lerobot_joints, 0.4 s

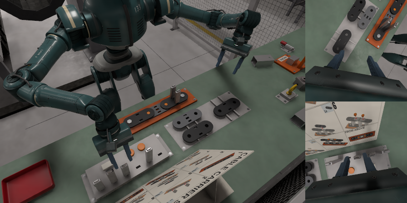R joints 82 48 -79 89 -111 77 41, 595 -270 143, 41 0 -91, 0 -100 0, 40. L joints 51 59 -29 100 -90 102 -38, 466 315 188, 13 -36 -92, -94 -34 0, 70. Torso joints 408. Base. Camera 861 -312 746, -55 33 -77, 52 85 -1
{"right_j1.pos": 82.3, "right_j2.pos": 48.3, "right_j3.pos": -78.8, "right_j4.pos": 89.1, "right_j5.pos": -110.7, "right_j6.pos": 77.1, "right_j7.pos": 41.3, "right_grip.pos": 37, "left_j1.pos": 51.5, "left_j2.pos": 59.0, "left_j3.pos": -28.7, "left_j4.pos": 99.6, "left_j5.pos": -90.3, "left_j6.pos": 101.5, "left_j7.pos": -38.2, "left_grip.pos": 64, "t1.pos": 407.6, "forward.pos": 0.0, "left.pos": 0.0, "turn_left.pos": 0.0}

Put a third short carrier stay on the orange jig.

{"right_j1.pos": 77.6, "right_j2.pos": 47.6, "right_j3.pos": -80.4, "right_j4.pos": 87.9, "right_j5.pos": -114.3, "right_j6.pos": 71.9, "right_j7.pos": 42.4, "right_grip.pos": 37, "left_j1.pos": 51.5, "left_j2.pos": 59.0, "left_j3.pos": -28.7, "left_j4.pos": 99.6, "left_j5.pos": -90.2, "left_j6.pos": 101.5, "left_j7.pos": -38.2, "left_grip.pos": 64, "t1.pos": 407.6, "forward.pos": -0.2, "left.pos": -0.1, "turn_left.pos": 0.0}
